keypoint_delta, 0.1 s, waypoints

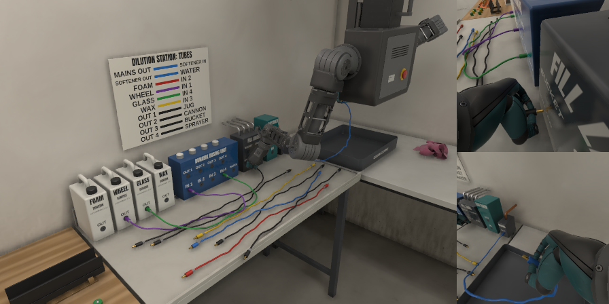R 639 514 1856, -15 89 -44, -74 20 64, 1, tips 20 36 105, 18 59 108, 6 46 63, -10 44 56. L 100 758 1582, -8 86 50, 63 -34 69, 2, tips 15 -34 106, 18 -56 109, 7 -46 62, -10 -44 55. Base. Camera 789, -1 39 92, 100 3 0

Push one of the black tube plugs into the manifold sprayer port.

R500500500496501502503499496t500509496i502491495m500500500r500500499 L497500504496502496502498502t503491496i503513492m500500500r500500500 B500500500
